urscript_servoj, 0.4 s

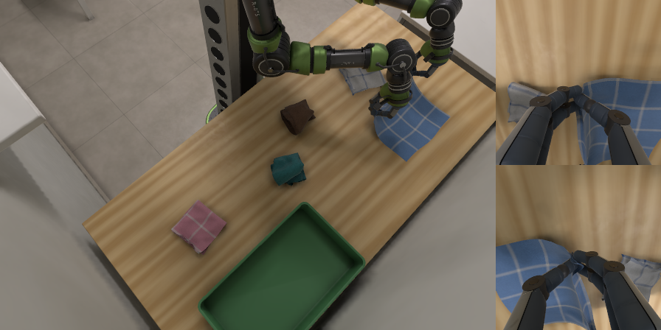R joints -35 7 92 -25 -75 -132, 478 17 847, -11 2 -99, -97 20 11, 0, tips 0 -8 145, 12 2 147, -12 3 148. L joints 3 -1 102 10 -69 163, 500 228 855, -11 2 -99, 97 -23 -11, 0, tips 0 3 144, 12 -3 146, -12 -1 146. Torso joints 688. Base. Camera 454 -661 1750, -20 26 -94, 78 63 1
servoj([-0.6118, 0.1258, 1.5982, -0.4289, -1.3123, -2.3074]) # right
rq_move(255) # right
set_thumb([0.000, -0.008, 0.145]) # right
set_index([0.012, 0.002, 0.147]) # right
set_middle([-0.012, 0.003, 0.148]) # right
servoj([0.0479, -0.0169, 1.7888, 0.1671, -1.2056, 2.8477]) # left
rq_move(255) # left
set_thumb([0.000, 0.003, 0.144]) # left
set_index([0.012, -0.003, 0.146]) # left
set_middle([-0.012, -0.001, 0.146]) # left
set_torso([0.688])
set_base([0.000, 0.000, 0.0000])

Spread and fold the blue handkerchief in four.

servoj([-0.6237, 0.1138, 1.6673, -0.4069, -1.3922, -2.3259]) # right
rq_move(254) # right
set_thumb([0.000, 0.017, 0.130]) # right
set_index([0.012, -0.019, 0.135]) # right
set_middle([-0.012, -0.020, 0.135]) # right
servoj([0.0485, -0.0319, 1.8688, 0.1597, -1.2960, 2.8445]) # left
rq_move(254) # left
set_thumb([0.000, -0.019, 0.130]) # left
set_index([0.012, 0.015, 0.136]) # left
set_middle([-0.012, 0.016, 0.136]) # left
set_base([0.000, 0.000, -0.0002])
